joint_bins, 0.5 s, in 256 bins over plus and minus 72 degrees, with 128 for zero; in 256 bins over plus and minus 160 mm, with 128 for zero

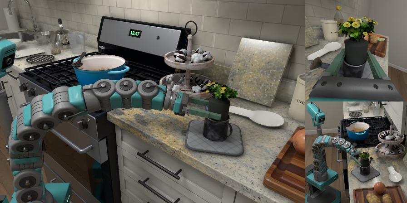R joints -21 3 13 18 -90 11 -117, 770 -84 1022, 95 -28 -14, -28 -96 1, 65. Torso joints 206. Camera 527 -762 1405, 4 89 -45, 100 -5 0

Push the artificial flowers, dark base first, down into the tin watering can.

123 128 129 126 134 129 118 176 128
